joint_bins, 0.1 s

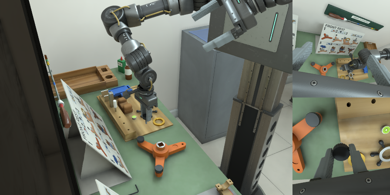R joints 76 41 -107 116 -71 -21 -6, 404 -272 107, 0 0 -100, -21 -98 0, 31. L joints 113 32 -70 129 -67 -8 -12, 482 26 590, 51 -65 -56, -57 -75 34, 110. Torso joints 919. Base. Camera 1062 406 843, -58 -59 -56, -71 71 -2

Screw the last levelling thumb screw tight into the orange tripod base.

128 121 128 129 126 127 122 48 128 128 128 128 128 128 128 255 128 128 128 128
